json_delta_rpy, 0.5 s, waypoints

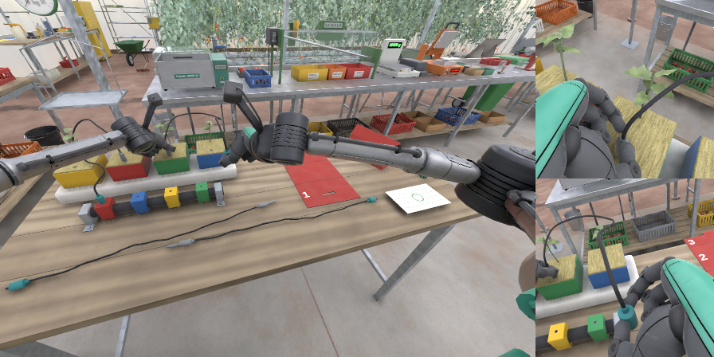R 528 -44 1083, 33 65 -69, 89 -45 1, 5, tips 18 33 106, 19 60 108, 7 45 62, -10 43 56, -22 42 51. L 761 119 998, 47 -47 -75, -70 -71 1, 4, tips 17 -33 106, 18 -60 108, 6 -43 68, -10 -41 60, -22 -41 53. Base. Head -16 35. Camera 121 -25 1350, 74 -23 -64, -28 -96 2

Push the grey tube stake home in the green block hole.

{"right": {"position": {"x": 37.2, "y": 12.2, "z": -35.6}, "rotation": {"roll": -0.1, "pitch": 0.2, "yaw": 11.7}, "grip": 0.00, "thumb": {"thumb_x": -0.2, "thumb_y": 10.0, "thumb_z": -5.5}, "index": {"index_x": 2.6, "index_y": -13.5, "index_z": -8.1}, "middle": {"middle_x": 0.0, "middle_y": 0.0, "middle_z": 1.0}, "ring": {"ring_x": -0.1, "ring_y": 0.3, "ring_z": -0.2}, "little": {"little_x": 0.4, "little_y": 0.0, "little_z": 0.0}}, "left": {"position": {"x": -17.2, "y": 17.2, "z": 38.0}, "rotation": {"roll": 0.0, "pitch": -0.1, "yaw": -0.5}, "grip": 0.18, "thumb": {"thumb_x": -0.6, "thumb_y": 8.2, "thumb_z": -0.1}, "index": {"index_x": -1.5, "index_y": -9.5, "index_z": -0.1}, "middle": {"middle_x": 0.0, "middle_y": -0.6, "middle_z": 6.6}, "ring": {"ring_x": 0.0, "ring_y": 0.5, "ring_z": 5.5}, "little": {"little_x": 0.0, "little_y": 0.9, "little_z": 5.5}}}
